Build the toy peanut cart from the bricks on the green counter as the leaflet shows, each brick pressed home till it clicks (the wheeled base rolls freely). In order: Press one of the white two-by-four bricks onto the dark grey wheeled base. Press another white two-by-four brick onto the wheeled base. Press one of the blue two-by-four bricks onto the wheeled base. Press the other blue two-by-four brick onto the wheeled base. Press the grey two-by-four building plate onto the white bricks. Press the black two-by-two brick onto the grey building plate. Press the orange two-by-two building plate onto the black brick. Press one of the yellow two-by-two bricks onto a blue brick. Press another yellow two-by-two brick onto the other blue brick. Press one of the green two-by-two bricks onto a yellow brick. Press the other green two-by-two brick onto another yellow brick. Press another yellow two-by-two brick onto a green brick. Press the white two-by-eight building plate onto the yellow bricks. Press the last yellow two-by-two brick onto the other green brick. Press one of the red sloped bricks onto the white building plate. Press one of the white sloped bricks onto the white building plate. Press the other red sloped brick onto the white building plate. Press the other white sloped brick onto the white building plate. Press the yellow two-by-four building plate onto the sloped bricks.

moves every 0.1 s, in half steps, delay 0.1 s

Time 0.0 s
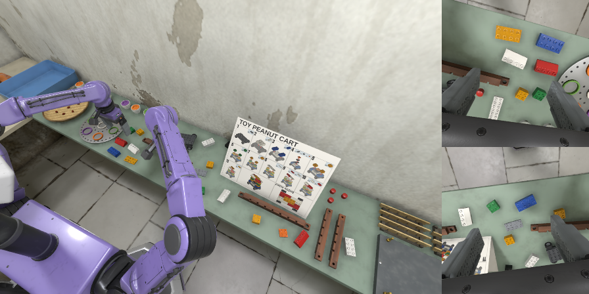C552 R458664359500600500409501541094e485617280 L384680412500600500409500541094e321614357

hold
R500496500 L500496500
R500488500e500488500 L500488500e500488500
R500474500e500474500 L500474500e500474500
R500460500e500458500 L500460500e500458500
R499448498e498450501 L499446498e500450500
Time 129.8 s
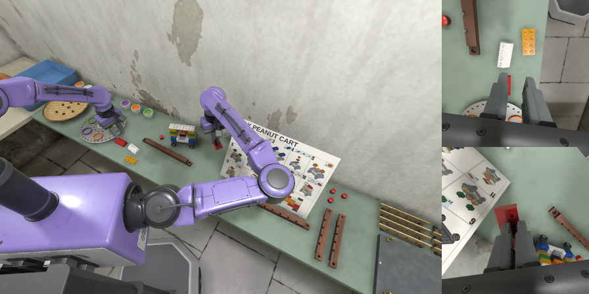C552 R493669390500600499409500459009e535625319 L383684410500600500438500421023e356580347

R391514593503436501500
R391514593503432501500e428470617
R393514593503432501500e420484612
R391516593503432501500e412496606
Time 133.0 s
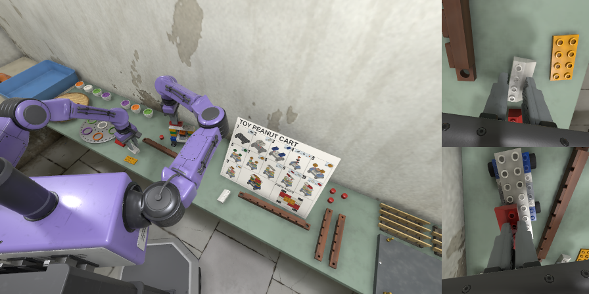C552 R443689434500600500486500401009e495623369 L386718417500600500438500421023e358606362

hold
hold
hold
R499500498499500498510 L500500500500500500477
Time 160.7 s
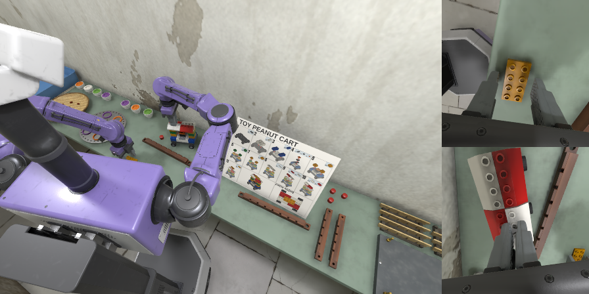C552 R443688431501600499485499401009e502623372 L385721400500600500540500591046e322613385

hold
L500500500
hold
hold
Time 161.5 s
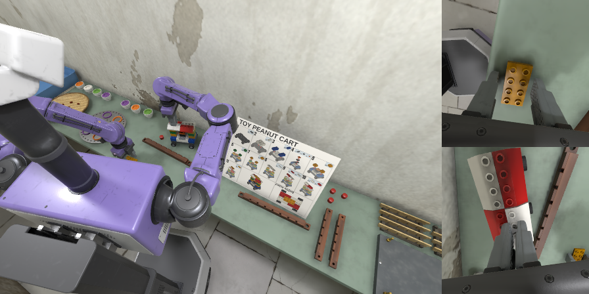C552 R443688431501600499485499401018e502623372 L385723399500600500540500591046e322614385

hold
R499498498
R499492498
R500484500
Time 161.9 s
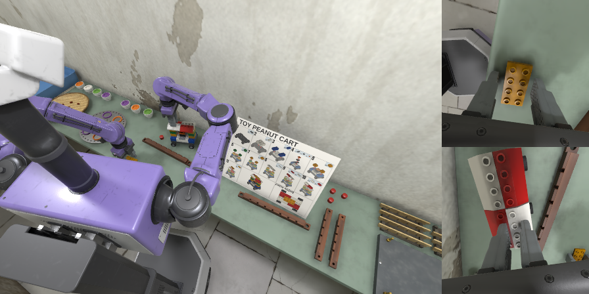C552 R443688431501600499485499401018e502623372 L385723400500600500540500591046e322614385

R500486500
hold
hold
hold
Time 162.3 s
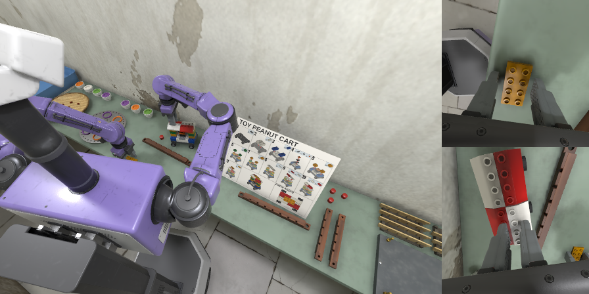C552 R443686431501600499485499401018e502622372 L385723400500600500540500591046e322614385

R500498500500498500482
hold
hold
hold
R499502498
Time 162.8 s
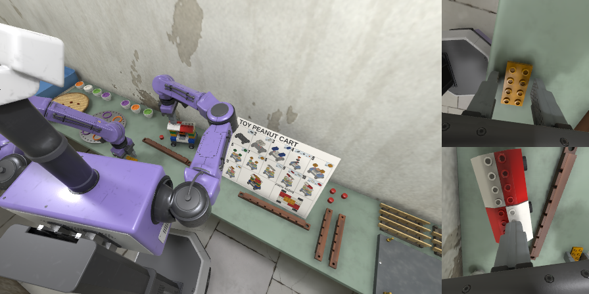C552 R443686431501600499486499401000e502622372 L385723400500600500540500591046e322614385

R501508496
R501514496
R501520497
R499524498
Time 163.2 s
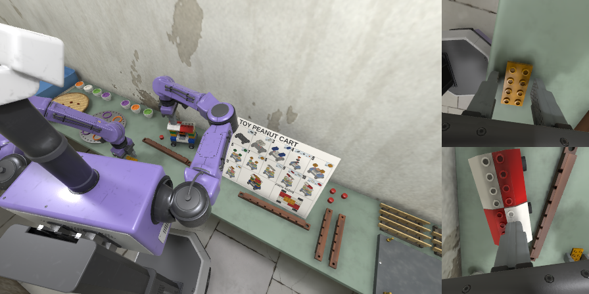C552 R443688430501600499486499401000e502622372 L385723400500600500540500591046e322614385

R499530498
R500524500
R502510499
R502504499e502506499
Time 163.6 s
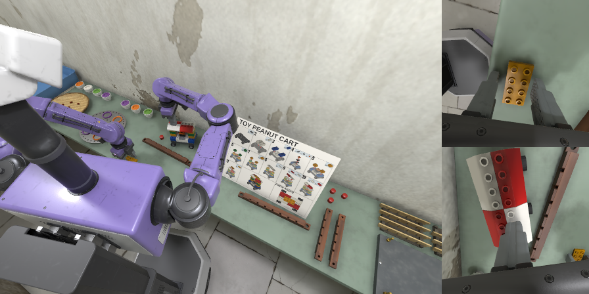C552 R442688430500600500486501401000e502623372 L385722399500600500540500591046e322614385

hold
hold
hold
hold
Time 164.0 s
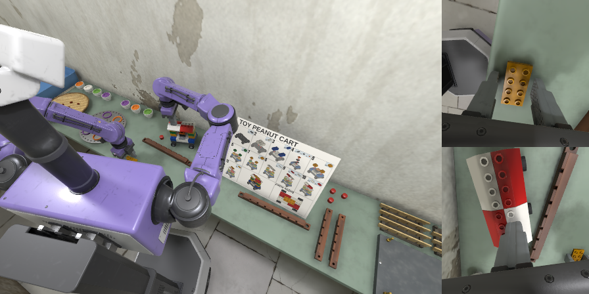C552 R442688430501600500486500401000e502623372 L385723399500600500540500591046e322614385

hold
L500500500500500500460
L500500500500500500460
L500500500500500500465
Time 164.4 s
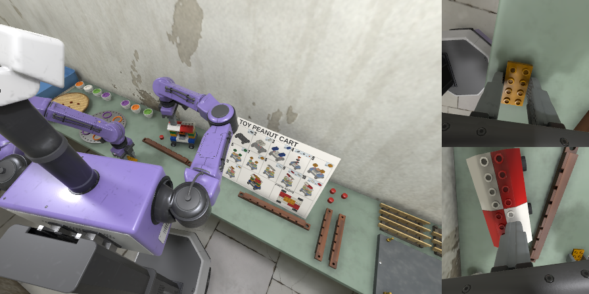C552 R442688430501600500486500401000e502623372 L385723399500600500540500591031e322614385

hold
R502494499500502500500 L501492502
R505474496 L500476500
R526452483500508500500 L503444501
R561434460500514500500e572458469 L506408500500498500500e478458469
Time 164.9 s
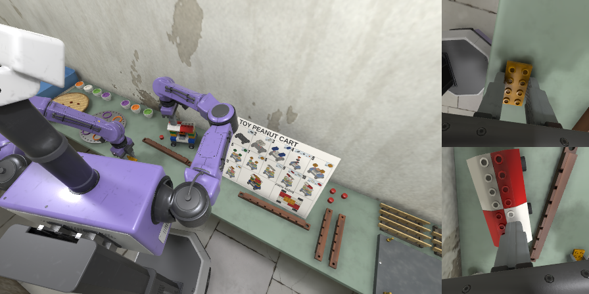C552 R443687430501600499485500401000e503622372 L385721400500600500540500591031e322613384

R594434434500524500540e607456447 L524386509500496500500e492448475
R621446417500530500540e626460428 L553384523501494502500e521444493
R631460412498536501540e629468411 L584396540499490503500
R637474410498538501540e623478398 L607416554498488501500
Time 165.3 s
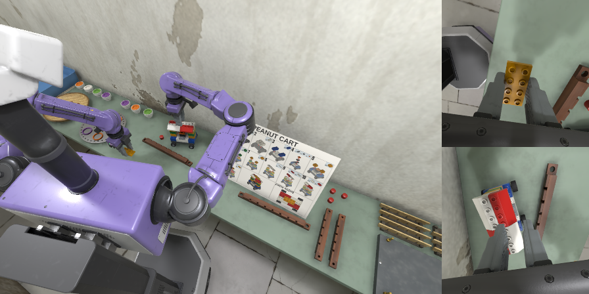C552 R456676420501600501473501404039e519615364 L389704401500600501538499592031e320605380

R637478408498540501540e615488386 L622432560500486500500
R636480406498540501517e605496374 L629446562499484498500
R634480407498538501500e592508368 L631452563501482497500
R632482407497532499500e577518366 L632456565501482497500
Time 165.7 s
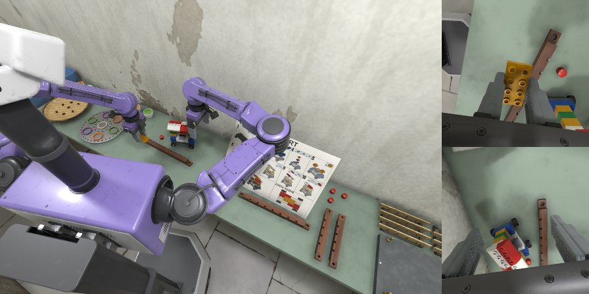C552 R480672404500600501451501413094e540612344 L409690411499600500531501595031e338597387

R613484420497526499500e558524381 L633462567502484499500
R586488441497518499500 L633466569502486499500
R554492464 L628478566502488499500
R526498483 L618496561501488497500
